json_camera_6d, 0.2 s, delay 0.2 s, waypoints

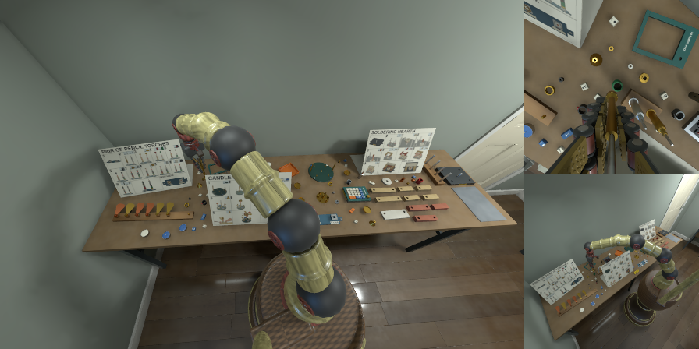R -327 -40 942, -1 61 79, 73 -53 42, 11. Base. Camera 937, 1 -61 -79
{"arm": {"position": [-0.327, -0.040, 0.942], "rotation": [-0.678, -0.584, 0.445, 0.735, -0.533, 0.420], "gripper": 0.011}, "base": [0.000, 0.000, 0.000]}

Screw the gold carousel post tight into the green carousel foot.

{"arm": {"position": [-0.211, -0.062, 0.950], "rotation": [-0.697, -0.568, 0.439, 0.717, -0.539, 0.441], "gripper": 0.000}, "base": [0.001, 0.000, 0.000]}
